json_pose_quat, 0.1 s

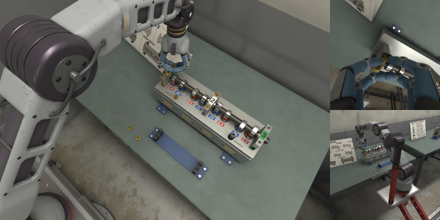R 914 19 1059, -16 -11 -98, 51 -86 1, 9, tips 18 -12 130, 18 13 131, -18 5 129, -18 -5 129. Base. Camera 558 -249 1639, 32 28 -91, 65 -76 -1
{"arm": {"position": [0.914, 0.019, 1.059], "rotation": [0.029, 0.961, 0.260, -0.094], "gripper": 0.009, "thumb": [0.018, -0.012, 0.130], "index": [0.018, 0.013, 0.131], "middle": [-0.018, 0.005, 0.129], "ring": [-0.018, -0.005, 0.129]}, "base": [0.000, 0.000, 0.000]}

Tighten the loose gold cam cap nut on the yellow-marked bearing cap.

{"arm": {"position": [0.911, 0.028, 1.058], "rotation": [0.001, 0.995, 0.016, -0.096], "gripper": 0.000, "thumb": [0.018, 0.001, 0.122], "index": [0.018, -0.011, 0.114], "middle": [-0.018, -0.012, 0.117], "ring": [-0.018, 0.013, 0.116]}}
